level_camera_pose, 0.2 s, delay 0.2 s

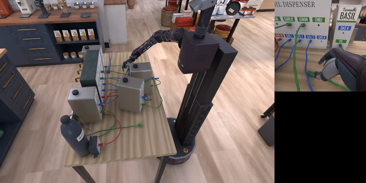R -118 890 1162, -10 77 -62, -99 -2 13, 15, tips 13 20 105, 13 59 105, 5 36 62, -8 34 55, -18 33 51. Base. Camera 1830, 0 71 70, 100 0 0
R471722540490577438401498513015t500500500i500500500m500500500r500500500l500500500 B500500500

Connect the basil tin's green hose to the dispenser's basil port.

R471731540490578438401497513014l501500500
